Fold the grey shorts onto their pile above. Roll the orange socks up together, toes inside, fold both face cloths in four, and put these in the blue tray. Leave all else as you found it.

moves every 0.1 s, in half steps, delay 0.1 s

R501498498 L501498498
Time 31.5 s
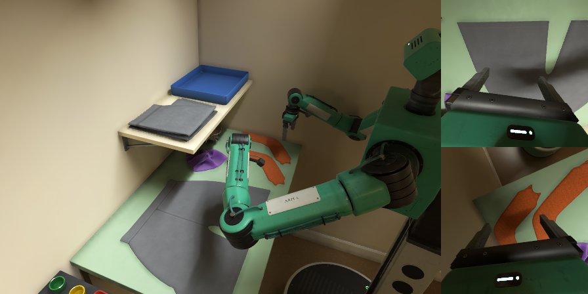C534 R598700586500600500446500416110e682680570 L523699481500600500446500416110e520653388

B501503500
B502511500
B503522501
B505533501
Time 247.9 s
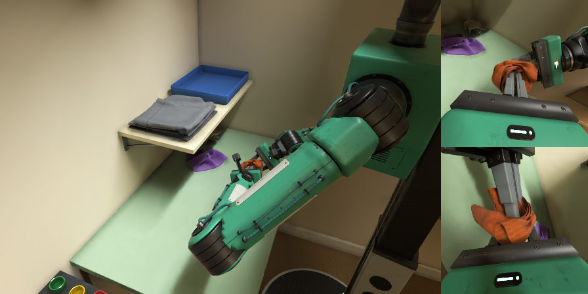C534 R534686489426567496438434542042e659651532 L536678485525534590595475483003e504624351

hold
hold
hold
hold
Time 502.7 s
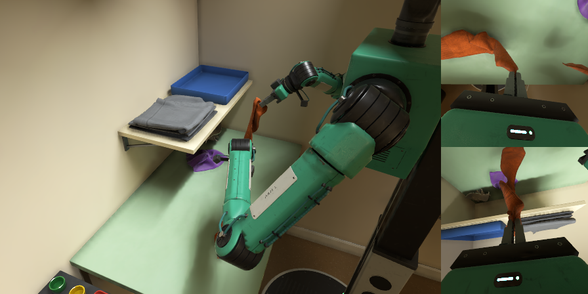C534 R546626524435571526463500407004e646623567 L527688470509597524537474589003e518642364

L503494495505534507500
L503494495505534507500
L503496495504536509500
L503496495504536509500
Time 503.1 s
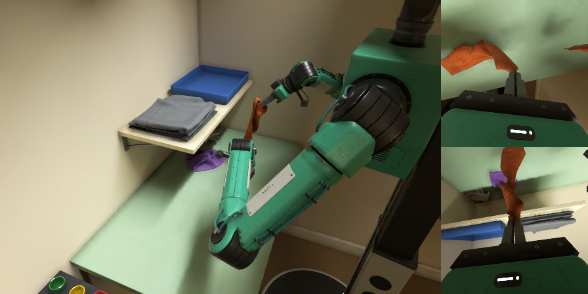C534 R546626524435571526463500407004e646623567 L528687469510597524560475576003e514639363

L503496495502536508500
L503498495502536508500
L504498498504536509500
L505498496505536507500
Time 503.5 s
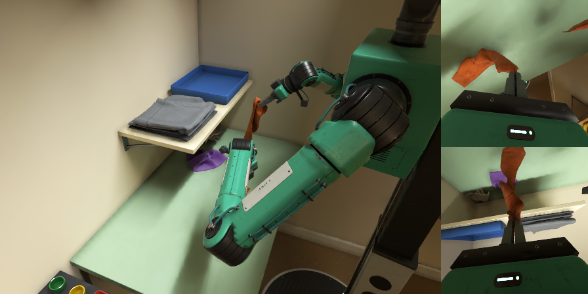C534 R546626524435571526463500407004e646623567 L528687469510597524580478556003e511636363

L504496498505534507500
L504498498507534508500
L504500498506536510500
L503500499506536510500
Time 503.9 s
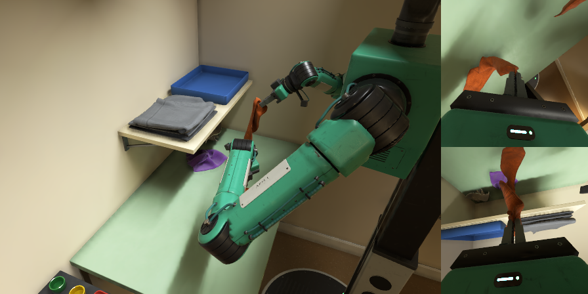C534 R546626524435571526463500407004e646623567 L529687468510596525593482533003e508633363

L504498500507536508500
L504500500507536508500
L504500500507534508500
L504500500507534508500e484482507
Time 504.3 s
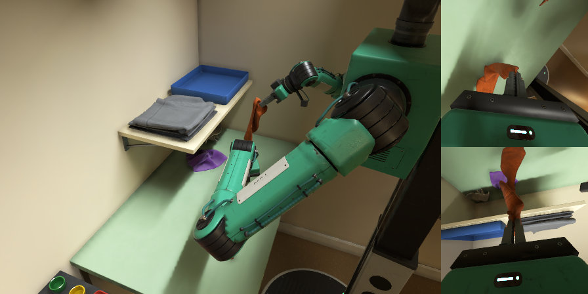C534 R546626524435571526463500407004e646623567 L529687469510596526599488507003e505630363

L505500503507536508500
L505500503507536508500
L505502503507536508500
L503502502505534507500
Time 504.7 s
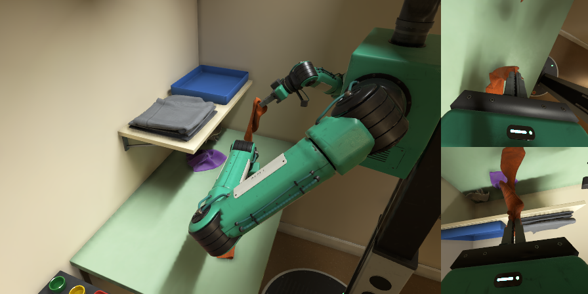C534 R546626524435571526463500407004e646623567 L530688469511595528598495480003e503627364

L503500502503526506500
L504500500502518504500
L503500499502508504500
hold
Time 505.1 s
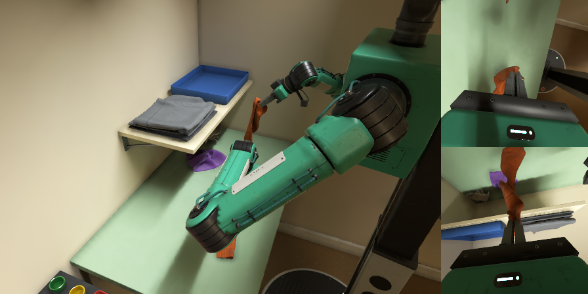C534 R546626524435571526463500407004e646623567 L530688470512595528593499463003e501625365

L501498498500500500500
hold
hold
hold
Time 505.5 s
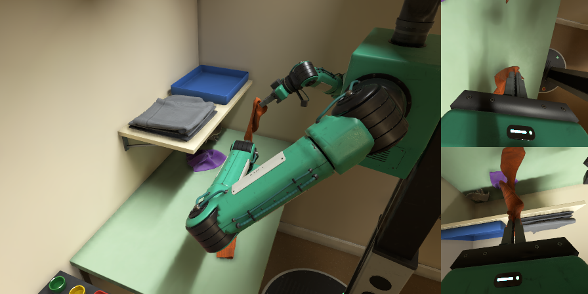C534 R546626524435571526463500407004e646623567 L530688470512595528593500463003e501625365

hold
L503498499498508503500
L503498499497516505500
L503498499495522509500
L504500498493528512500
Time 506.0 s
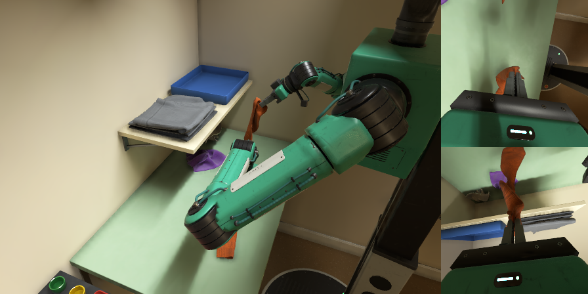C534 R546626524435571526463500407004e646623567 L530688470511596526590501456003e500625367

L503500499494532515500
L503500499493534512500
L504498500493534512500
L504500500492534514500
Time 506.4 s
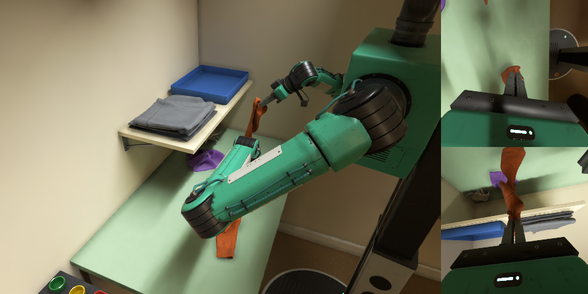C534 R546626524435571526463500407004e646623567 L531688471507598519577507436003e498622372

L503500502494532515500
L504500500493532512500
L504500500493532512500
L504500500493534512500
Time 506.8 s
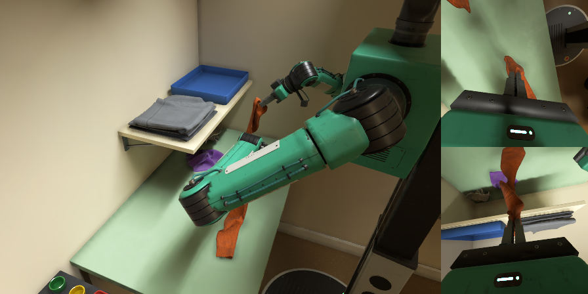C534 R546626524435571526463500407004e646623567 L531689471501599513558510419003e496620379

L503500502492534514500
L504500500492532514500
L503500502493532512500
L504502500493532512500
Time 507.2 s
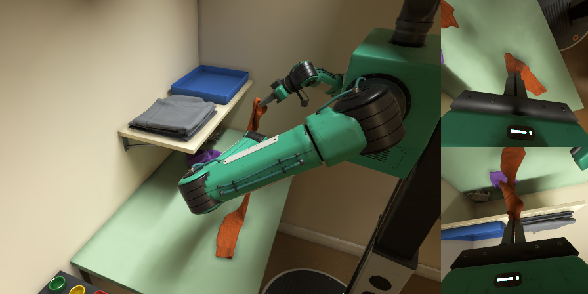C534 R546626524435571526463500407004e646623567 L532689472494600508536509407003e494617386

L504502500495532513500
L503502502496534514500
L505502503499534513500
L505502503499534513500
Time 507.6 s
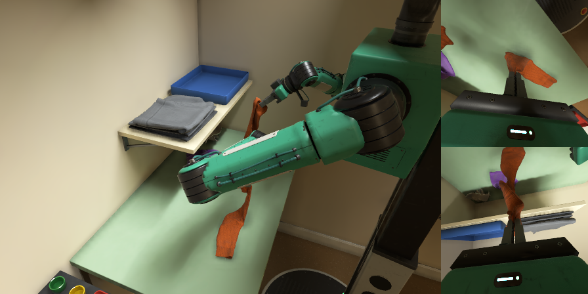C534 R546626524435571526463500407004e646623567 L533690473486599507511508401003e493615391

L505504503499532513500
L505506503499532513500
L505508503499534513500
L505508503499534513500
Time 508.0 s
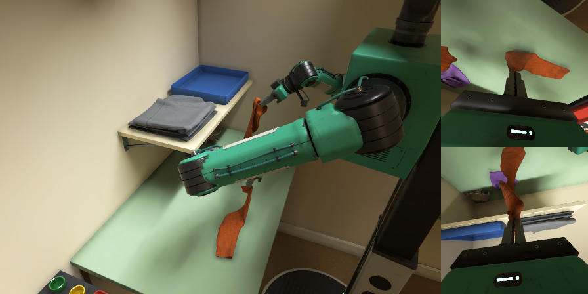C534 R546626524435571526463500407004e646623567 L534691474478597510486507401003e493613396

L507510504499534513500
L506510506499534513500
L506512506496532514500
L506512506496532514500
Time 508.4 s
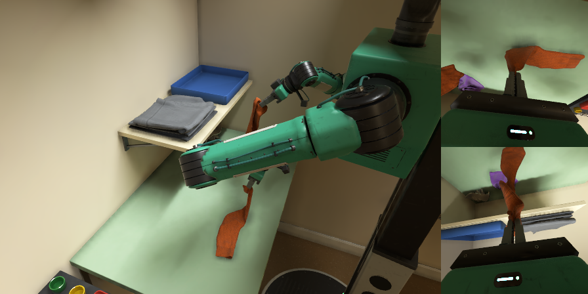C534 R546626524435571526463500407004e646623567 L535694475471595516461504408003e493611400

L508516509496532514500
L507518511496532514500
L511524513496532514500
L512530516495532516500
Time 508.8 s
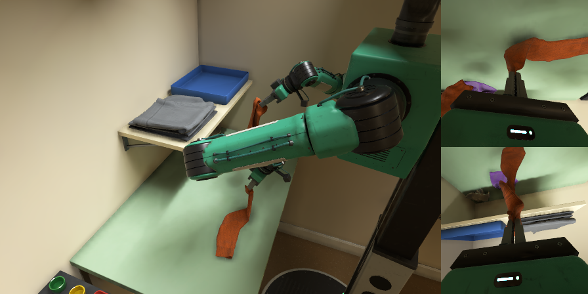C534 R546626524435571526463500407004e646623567 L536698478466592521441496420002e494610406

L514536520495532516500
L513538521495532516500
L513538521495530513500
L513538521495528513500
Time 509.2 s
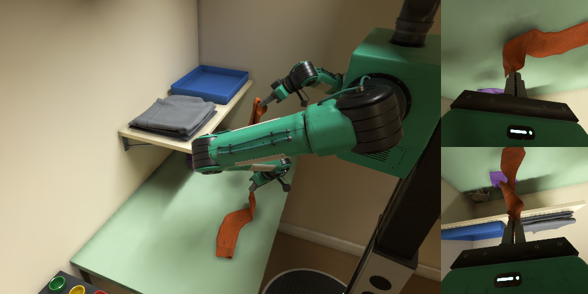C534 R546626524435571526463500407004e646623567 L539706482461588526425485436002e498612415

L514540520493526512500
L515540518493524512500
L517538519492520509500
L516538521491518508500
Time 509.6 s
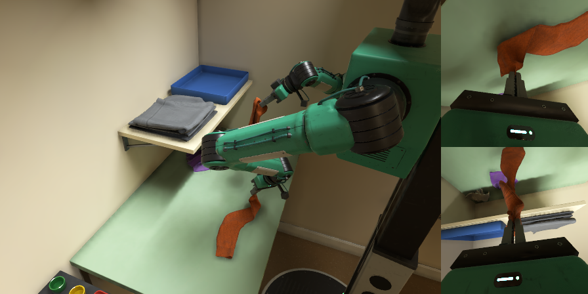C534 R546626524435571526463500407004e646623567 L542715487458586529416475452002e504614423

L514538520491518508500
L514538520492518507500
L513538521493516508500
L511534525495512509500
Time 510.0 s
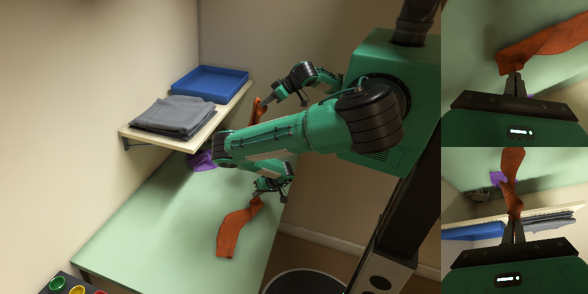C534 R546626524435571526463500407004e646623567 L545723492457585529412467465002e511618430

L510526519496508507500
L506516513498506503500
hold
L503500499
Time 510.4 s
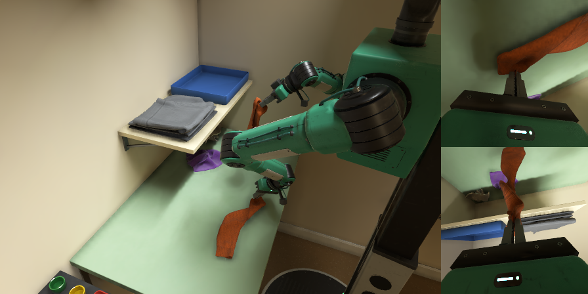C534 R546626524435571526463500407004e645623567 L546729496455584529412463471002e518621435

hold
hold
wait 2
L499492495499494497500
L495482493499488495500
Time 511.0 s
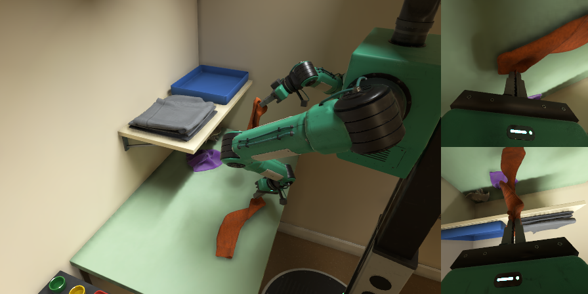C534 R546626524435571526463500407004e646623567 L546729496455584529412463471002e518621435

L491472492497482489500
L490466490496476486500
L488466489497474485500
L490468490497474485500
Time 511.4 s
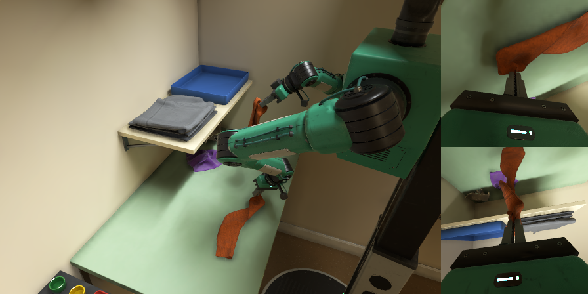C534 R546626524435571526463500407004e646623567 L545724495458588522414468461002e514618433

L487470490496472486500
L491472492498472487500
L488474493499470490500
L490476494501470491500
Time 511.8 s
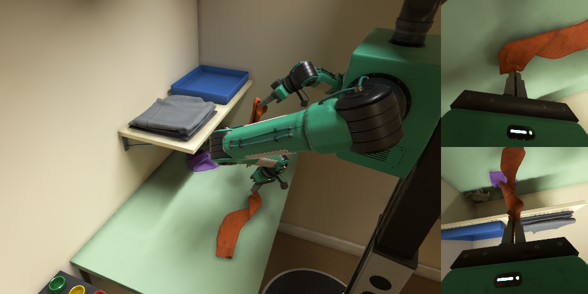C534 R546626524435571526463500407004e646623567 L542718494464592512420476444002e509616430

L490476494501470491500
L489478491500470493500
L490478494501470494500
L489480496502470492500
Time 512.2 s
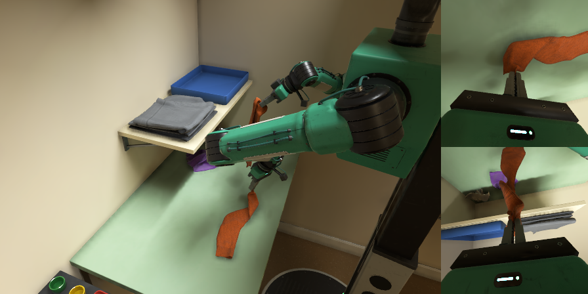C534 R546626524435571526463500407004e646623567 L540713493468595504433481428002e507615427

L489482496501470491500
L489484496500472493500
L491488495500478496500
L495492497502484497500e498508487
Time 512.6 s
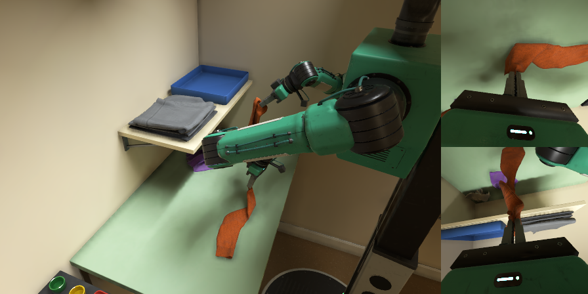C534 R546626524435571526463500407004e646623567 L537709492473596498450485415002e505615424

hold
hold
L501498498500500500500
hold
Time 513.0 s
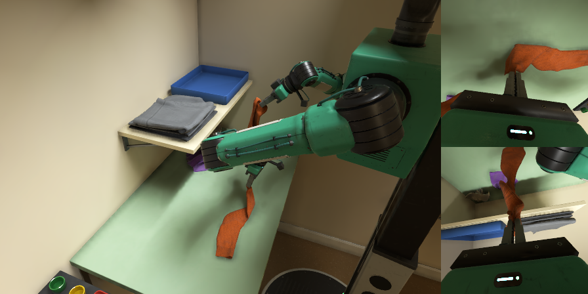C534 R546626524435571526463500407004e646623567 L537708492475597497455486412002e505616423

hold
hold
hold
L509494496502498501500
L518490497501496503500
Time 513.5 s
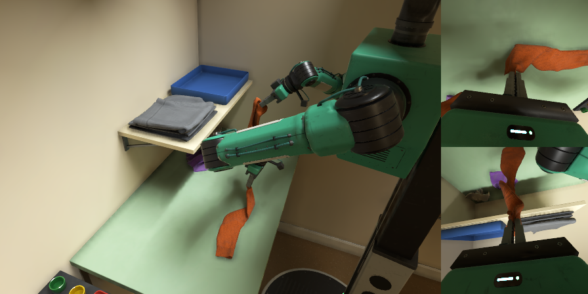C534 R546626524435571526463500407004e646623567 L537708492475597497456486411002e505616423

L530488496501494503500
L539488497501492505500
L541490496503492506500
L543496497503492506500
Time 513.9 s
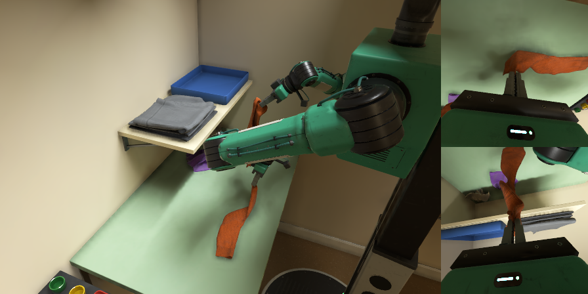C534 R546626524435571526463500407004e646623567 L543706492473596497460486409002e507617425

L540504495500492507500
L540512495500492507500
L535520495500494507500
L533526496500494507500
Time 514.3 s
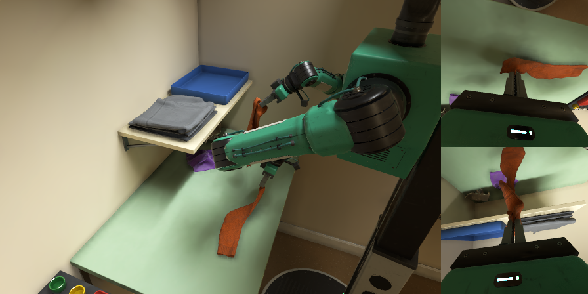C534 R546626524435571526463500407004e646623567 L552708492468595496466485407002e512620429

L531528495499494506500
L527530497499496506500
L528532495499496506500
L527530497501496505500
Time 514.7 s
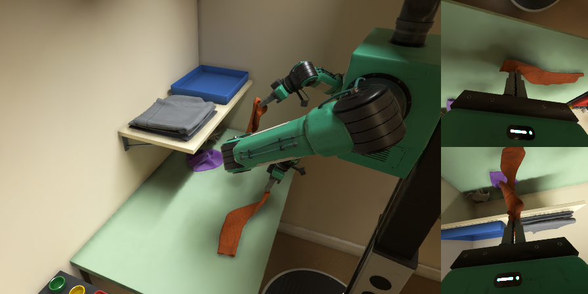C534 R546626524435571526463500407004e645623567 L558714491464593494471482406002e519625432

L525532496500494504500
L524534498498496503500
L523536497498496503500
L520534498498496503500
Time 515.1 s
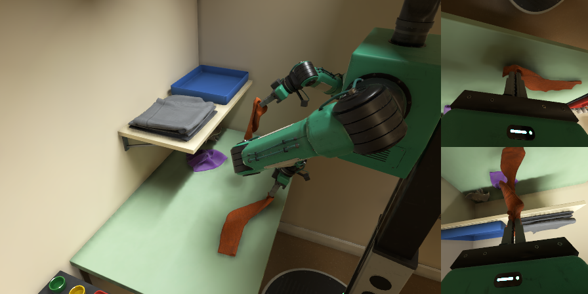C534 R546626524435571526463500407004e645623567 L563722491461592492474480405002e527629435

L514528496
L510518499501498503500
hold
hold
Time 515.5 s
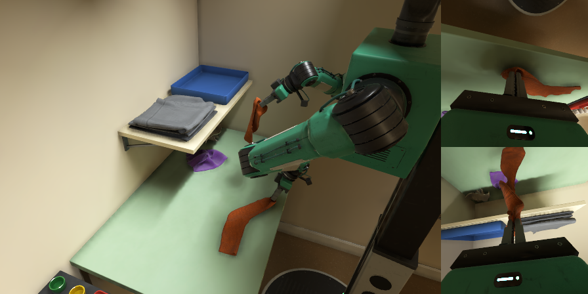C534 R546626524435571526463500407004e645623567 L566727491459591490477479405002e533633436

hold
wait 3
L505498496500500500516
L510498494
L513496494
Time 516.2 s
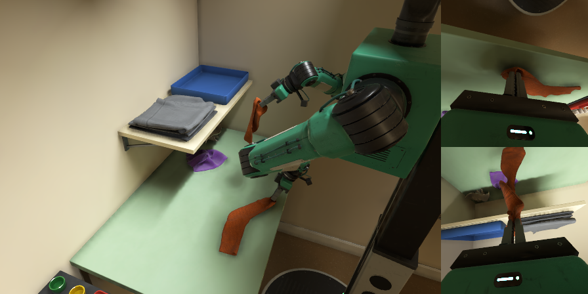C534 R546626524435571526463500407004e645623567 L566727491459591490477479405004e534633436

L513496494
hold
hold
hold
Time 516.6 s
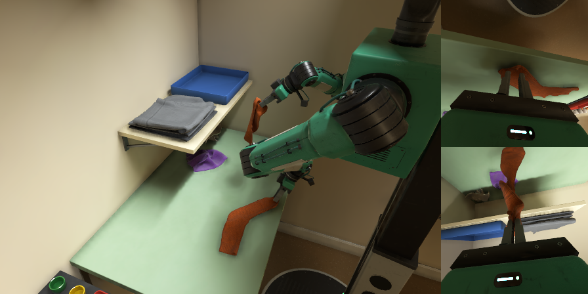C534 R546626524435571526463500407004e645623567 L568727490459591490477479405018e535633436

L500482496500500500512e493500496
L500462496
L498440492
L494428487
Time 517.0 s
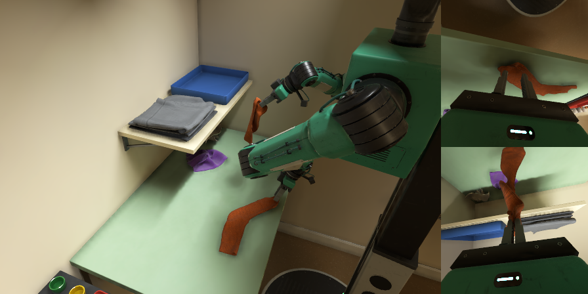C534 R546626524435571526463500407004e645623567 L568723490459591490477479405030e533633436

L486426476504504498500
L479432465508506498500
L470442453508506498500e434474458
L465450448508504498500
